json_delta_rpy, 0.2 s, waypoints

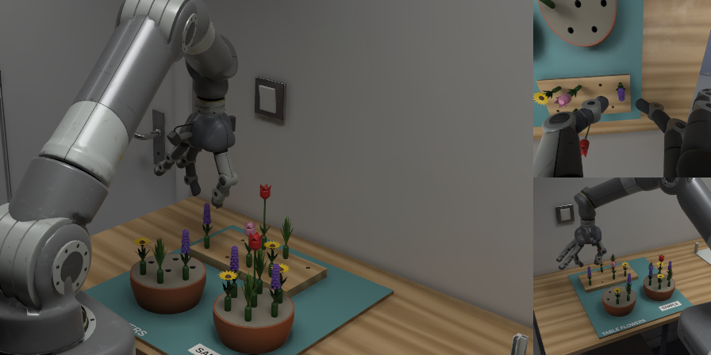R 636 341 1049, -1 5 -100, 2 100 5, 46, tips 0 -36 175, 30 122 159, 0 34 178, -30 124 157. Base. Camera -396 -878 1724, 65 66 -37, 72 -69 3

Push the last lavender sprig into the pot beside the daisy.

{"arm": {"position": {"x": 2.1, "y": 1.4, "z": -6.2}, "rotation": {"roll": 0.2, "pitch": -0.6, "yaw": 1.1}, "thumb": {"thumb_x": 0.0, "thumb_y": -1.0, "thumb_z": -0.2}, "index": {"index_x": 0.0, "index_y": 3.1, "index_z": -3.0}, "middle": {"middle_x": 0.0, "middle_y": -0.2, "middle_z": 0.1}, "ring": {"ring_x": 0.0, "ring_y": -0.2, "ring_z": 0.1}}, "base": {"forward": 0.1, "left": 0.0, "turn_left": 0.0}}
